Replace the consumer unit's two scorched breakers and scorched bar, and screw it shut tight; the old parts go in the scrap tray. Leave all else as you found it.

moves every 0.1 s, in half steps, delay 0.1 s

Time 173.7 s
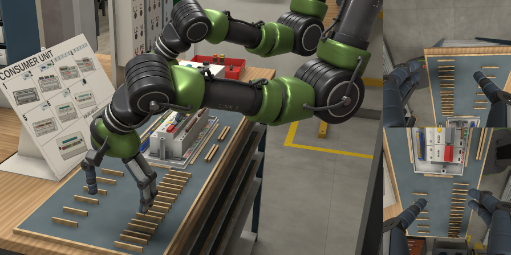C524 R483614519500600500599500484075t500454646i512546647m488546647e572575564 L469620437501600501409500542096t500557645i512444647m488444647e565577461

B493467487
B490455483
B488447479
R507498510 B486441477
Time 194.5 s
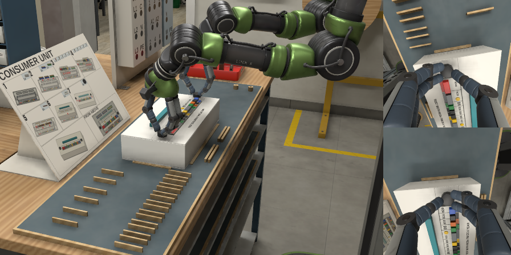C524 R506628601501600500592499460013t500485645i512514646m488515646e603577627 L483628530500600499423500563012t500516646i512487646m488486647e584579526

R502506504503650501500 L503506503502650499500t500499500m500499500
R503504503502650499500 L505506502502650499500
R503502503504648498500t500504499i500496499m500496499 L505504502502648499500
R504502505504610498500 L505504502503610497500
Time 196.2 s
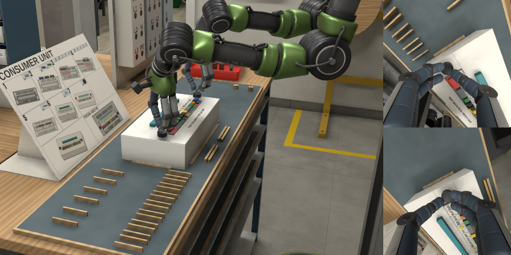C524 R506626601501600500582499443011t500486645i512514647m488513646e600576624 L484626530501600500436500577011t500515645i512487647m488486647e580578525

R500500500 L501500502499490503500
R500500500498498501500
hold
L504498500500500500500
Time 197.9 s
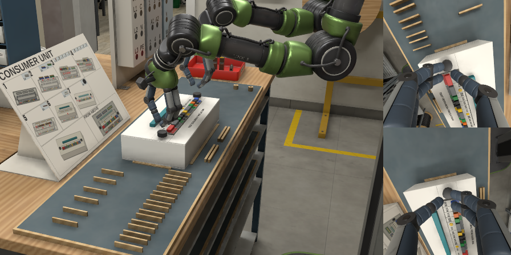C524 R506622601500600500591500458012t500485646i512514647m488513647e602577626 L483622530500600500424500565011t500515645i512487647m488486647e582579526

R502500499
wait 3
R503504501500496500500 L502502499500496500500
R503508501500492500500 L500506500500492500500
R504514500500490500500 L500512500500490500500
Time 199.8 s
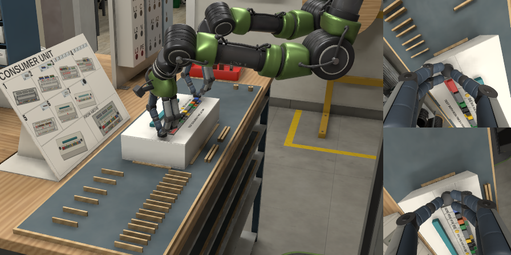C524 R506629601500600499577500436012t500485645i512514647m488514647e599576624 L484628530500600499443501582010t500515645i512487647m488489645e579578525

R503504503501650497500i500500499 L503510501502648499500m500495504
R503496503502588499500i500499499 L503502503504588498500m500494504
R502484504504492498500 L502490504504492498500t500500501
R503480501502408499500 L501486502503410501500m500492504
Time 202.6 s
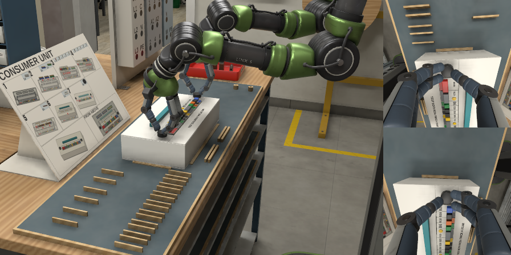C524 R506628601501600501600499491012t500485646i512514647m488514647e604578628 L483628530502600500407501537012t500515645i512486646m488486646e585579527

R503508501498608501500 L505508502498608501500
R503508501500638500500 L503508501500638500500
R501508502500648500500i500499500 L503508501502648499500
R503506503502650499500m500499500 L503508503502650499500m500499501
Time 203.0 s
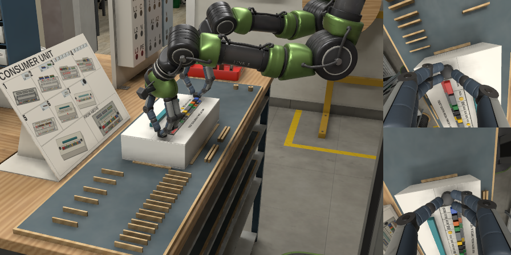C524 R506629601500600499587500451013t500484646i512515647m488515647e601577625 L483629530500600499430501571013t500516645i512486647m488487646e581578526

R503504503502650499500i500499499 L505506502502650499500
R503504503502648499500 L505504502502648499500t500499501
R503504503502610499500 L504504500504610498500
R503502503504562498500 L504504500503562497500t500498501m500498502
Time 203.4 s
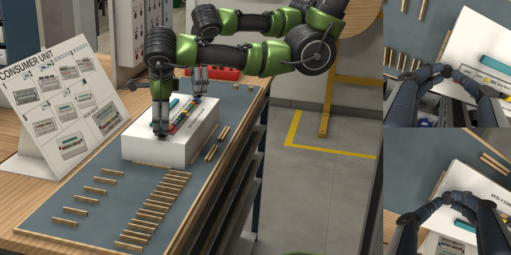C524 R506629601499600499517499401013t500485645i512515647m488515647e589571619 L483629530499600499511501599013t500516645i512486647m488487646e568574524

Ri500498500m500498499 Lt500498500
R503504503501508497500
hold
R503504503t500501500
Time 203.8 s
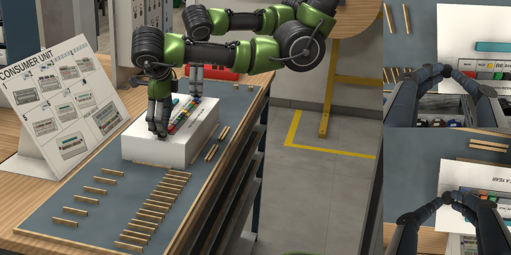C524 R506629601499600500491500400013t500485645i512515647m488515647e584569618 L483629530500600500536500593013t500516646i512486647m488486647e563573523

R503502503500498500500 L504504500500500500500
R503494501500462500500 L504496498500462500500
R503482501500414500500 L502484499500414500500
R503480501500376500500i500497499 L502480499500374500500t500498499m500500499
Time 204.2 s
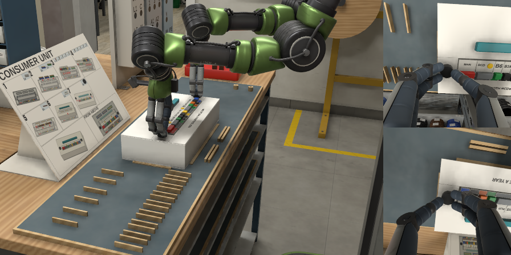C524 R506629601500600499496499400013t500485645i512515647m488514646e585570618 L483628530500600500531500595013t500516646i512486647m488485648e564573523

R503484501501358502500i500499500 L503484501501358502500m500501499
R503494503501354502500t500499500i500501500m500501500 L503492503501354502500t500500499
R503498503501354502500 L503496503501354502500t500501500
R501508502501358502500 L502506504499358503500
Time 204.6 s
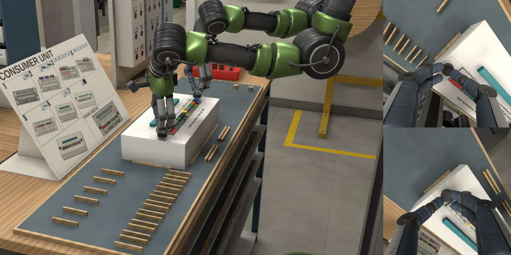C524 R506626601501600499569499428010t500486645i512513646m488513646e597575623 L483626530501600500453501588011t500514645i512486647m488486647e577577525

R498520501499362503500 L499518503499362503500
R498522501499422503500 L499522503499422503500
R501514502497510503500 L499514503499510503500
R503508501499588503500 L503508501499588503500
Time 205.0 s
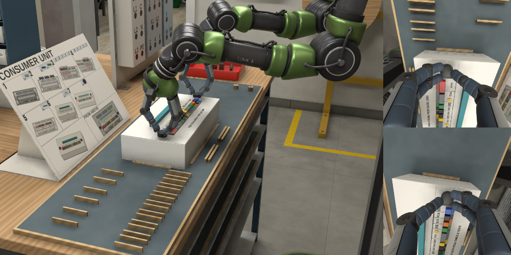C524 R506628601501600501600499497012t500485645i512514646m488514646e605578628 L483628530501600500405501530012t500514645i512486647m488485647e586579527

R503508501498628501500 L503508501500630500500t500501501
R501506502500644500500t500501500m500499501 L503508501500644500500
R503506503500650500500 L503506501502650499500
R503506503502652499500 L504506500502650499500
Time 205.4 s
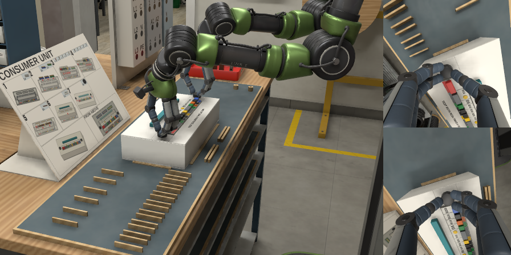C524 R506629601500600499580499440013t500484645i512514646m488515646e600576624 L483629530500600499440501580012t500515645i512486647m488486646e579578525

R503504503502652499500 L504504500502652499500
R503498503503606497500 L504498500502606499500
R503486501503512497500 L503488501501512497500
R503480501502424499500 L503482501501424497500
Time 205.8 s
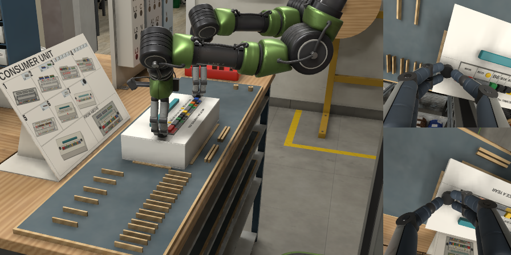C524 R506629601499600499509499400013t500485645i512515646m488515647e588571619 L483628530499600499519501598013t500516646i512486647m488486646e566574524

R503482501502374499500i500499500 L504482500502374499500
R505488502501358502500 L507488501503358501500
R505494502501354502500 L505492502501354502500
R503504503501356502500 L502502504501356502500
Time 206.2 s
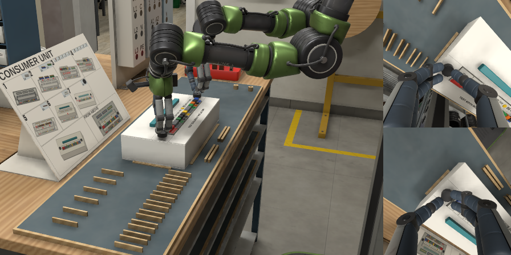C524 R506626601501600500562499422012t500485645i512514646m488514647e596575622 L483626530501600500461501592012t500515646i512486647m488486647e576577524

R499516503501360502500 L499514503499360503500
R496522502499390503500 L496522502499390503500
R498518501499474503500 L499518503499474503500
R501510502498558501500 L501510502499558503500
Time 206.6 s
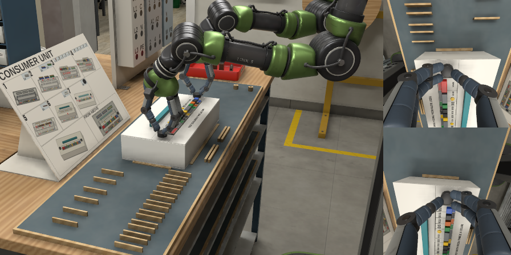C524 R506628601501600501600499493011t500485645i512514646m488514647e605578628 L483628530501600500406501534012t500515646i512486647m488486647e585579527

R504508500498616501500 L503508501500618500500
R503508501500640500500m500500499 L503508501500640500500t500499499
R503508501500650500500 L503508501500648500500t500499499
R502506504502652499500i500501500 L505506502502650499500
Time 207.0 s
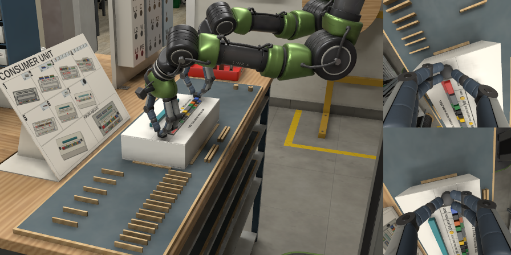C524 R506629601500600499585500448012t500484645i512514646m488514647e601576625 L483629530500600499433501574013t500516646i512486647m488486646e580578526

R503504503502652499500 L505506502502652499500
R503502503504634498500m500499500 L505502502502636499500t500498500
R503490501502552499500 L504490500502552499500
R503480501502456499500m500498500 L504480500501456497500t500497500
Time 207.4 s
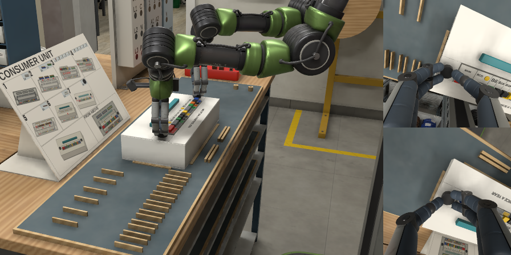C524 R506629601499600499514499401013t500485645i512514646m488515646e588571619 L483629530499600499514501599013t500517645i512486647m488487646e567574524

R503480501502388499500m500499500 L504480498501386497500m500499501
R505486502502362499500i500499500 L505484502502362499500
R505494502501354502500 L506492504501356502500t500501500
R503500503501354502500 L502498504501354502500t500501500
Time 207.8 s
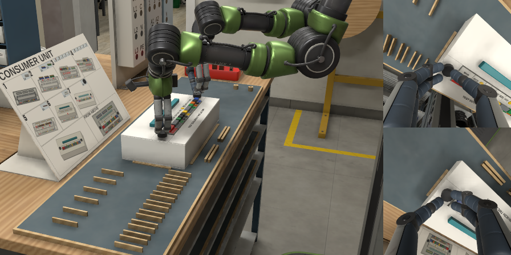C524 R506626601501600500555499416012t500485645i512515646m488514646e595574622 L483626530501600499470501595011t500514645i512486647m488485647e574577524

R499510503501358502500 L499510503501358502500m500501499
R498522501499368503500 L496522502499368503500
R498522501499438503500 L499522503499440503500
R501514502499528503500 L501514502499528503500
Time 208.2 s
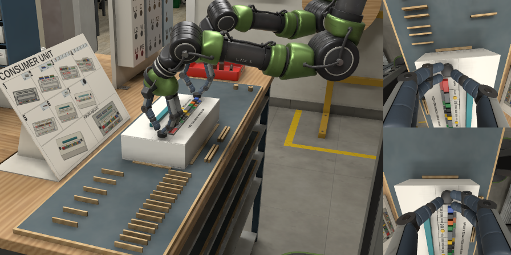C524 R506628601501600501599499488011t500485645i512514646m488514646e604578627 L483628530502600501408501539012t500515645i512486647m488486647e585579527

R503508503498600501500 L504508500498600501500m500501500
R503508501500634500500t500499500 L503508501500634500500
R503508501500646500500 L503506501500646500500
R503506503500650500500i500501501 L503506501502650499500
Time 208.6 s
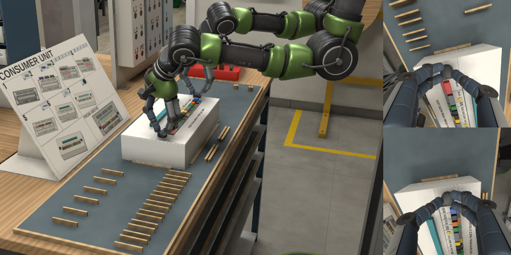C524 R506629601500600499589500455012t500485645i512513646m488514646e602577626 L483629530500600499427501568012t500516645i512486647m488487646e582578526

R503506503500650500500t500500501m500500501 L504506500502650499500m500499501
R503504503502650499500 L504504500502650499500
R503504503503620497500 L505504502502620499500
R503504503503572497500i500501501 L505504502503572497500m500498502
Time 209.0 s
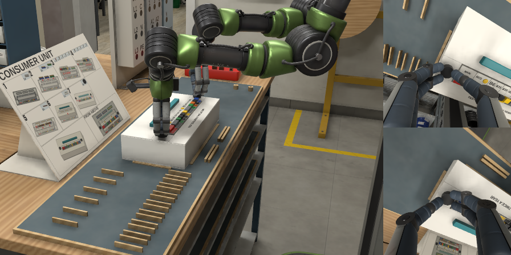C524 R506629601499600498521499402012t500485645i512513646m488514647e590572619 L483629530499600499506501600013t500516645i512486647m488487646e568575524

hold
R503504503502510499500i500501501 Lt500499501
hold
hold
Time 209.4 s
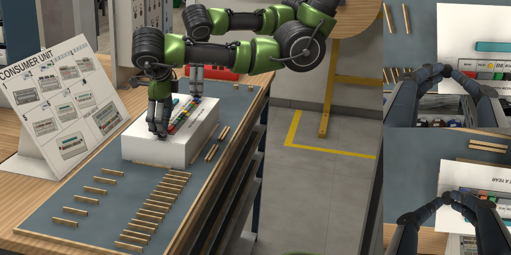C524 R506629601499600500491500400012t500485646i512514647m488514647e585569618 L483629530500600500536500593013t500516645i512486647m488485648e563573523

R503502501502494499500 L504502500500494500500t500499500
R501494502500452500500 L502492499500454500500m500501499
R501484502500406500500i500502500m500499499 L502482499500406500500t500499500
R501482502500370500500i500501500 L502482499500370500500
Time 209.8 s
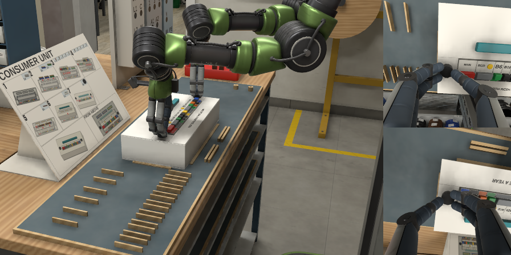C524 R506628601500600500499500400012t500485646i512514647m488514647e586570618 L483628530500600500529500596013t500515646i512486647m488485648e565573523

R503486501503358501500 L503486503500356500500
R505494502501354502500i500499499m500501500 L503492503500354500500
R503500503501354502500 L502498504501354502500t500501500
R501510502499358503500i500499500 L501510502499358503500
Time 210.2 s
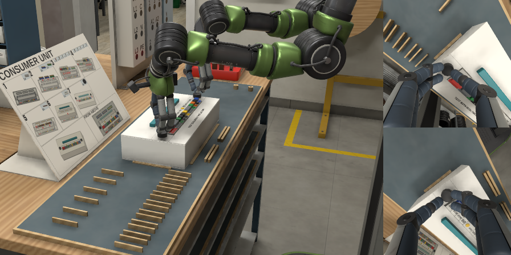C524 R506626601501600500572499431012t500485646i512515647m488513646e598576623 L483626530501600500449501586012t500514646i512486647m488486647e577577525

R498520501499368503500 L499522503499368503500
R498520501499440503500 L499520503499440503500
R501514502499528503500 L501514502499528503500
R504510500498600501500t500500499 L504508500498600501500
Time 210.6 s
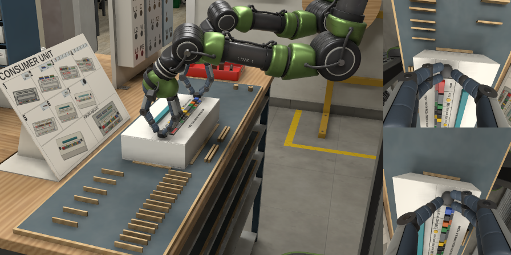C524 R506628601500600500600500498012t500485646i512514647m488515646e605578628 L483629530501600501404500529013t500515646i512486647m488485647e586579527

R503508501500632500500m500499500 L504508500500634500500
R503506501500646500500 L503506501500646500500t500499499
R503506501502650499500i500501500 L503506501502650499500
R503504501502652499500t500501500 L503506501502652499500
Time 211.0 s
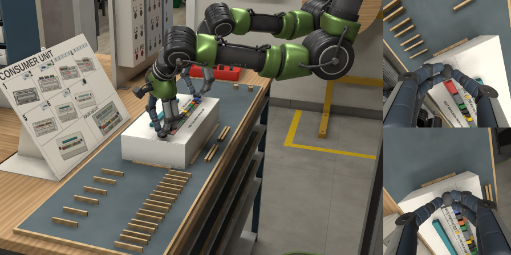C524 R506629601500600499577499437013t500484645i512513647m488515646e599576624 L483629530500600499443501582013t500516646i512486647m488487646e579578525

R503504503502650499500 L504504500502650499500t500498500
R503494503502588499500t500502500 L504496500502588499500
R501484502502492499500m500499501 L503484501501492497500
R501480502502410499500 L502480499501410497500
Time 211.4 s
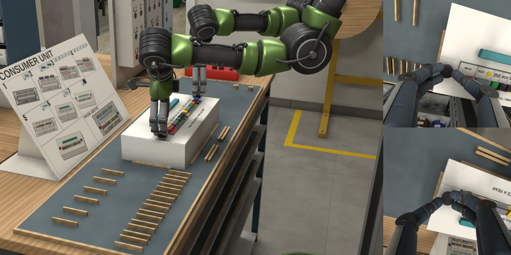C524 R506629601499600499507499400013t500484645i512514646m488515646e587571619 L483629530499600499521501598013t500516646i512486647m488487646e566574524

R503482501502368499500m500499500 L503482501502368499500t500497500
R505490502503356501500t500499500 L505488502503356501500t500499500
R505496502501354502500 L504494505501354502500t500501500
R503506503501356502500m500501500 L502504504499358503500t500501500
